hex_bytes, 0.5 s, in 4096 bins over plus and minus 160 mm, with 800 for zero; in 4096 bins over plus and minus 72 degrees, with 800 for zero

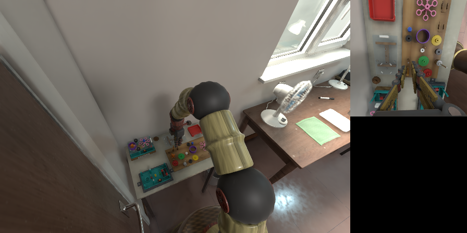R 14 875 555, 0 100 -1, 48 -1 -88, 16. Camera 976, 0 74 67, 100 0 0

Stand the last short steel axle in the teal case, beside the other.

8087FF8AD800800800E0F
